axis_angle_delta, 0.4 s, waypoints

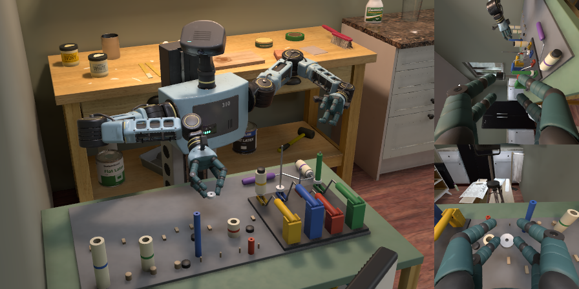R 530 -273 157, 86 -22 -45, -25 -97 0, 32, tips 18 -24 131, 19 24 131, -19 19 134, -19 -19 134. L 364 309 177, 49 -87 -1, -2 0 -100, 34, tips 18 26 131, 19 -25 130, -19 -25 131, -19 25 131. Base. Camera 1610 -910 950, -76 46 -46, 53 85 -1

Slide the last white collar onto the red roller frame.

right position: -0.5 15.0 6.8; rotation: 0.00 0.07 1.00 2.9; index: 0.0 0.0 0.0; middle: 0.0 -1.0 -0.2; ring: 0.0 0.9 -0.2
left position: 0.0 0.0 0.0; gripper: 3.5; thumb: 0.0 0.0 0.0; index: 0.0 0.0 0.0; middle: 0.0 0.0 0.0; ring: 0.0 0.0 0.0
base: 0.0 0.0 0.0
